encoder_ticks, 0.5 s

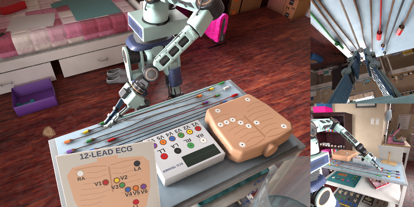R joints -15 80 -53 108 123 5 147, 428 -414 69, 5 -73 -68, 100 5 2, 13. Torso joints 418. Base. Camera 1157 -542 860, -65 31 -69, 43 90 0
1876,2958,1444,3280,3449,2110,3722,13,418,0,0,2048

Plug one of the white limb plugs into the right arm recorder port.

2151,2565,1775,3319,3381,1885,3511,0,418,0,0,2048
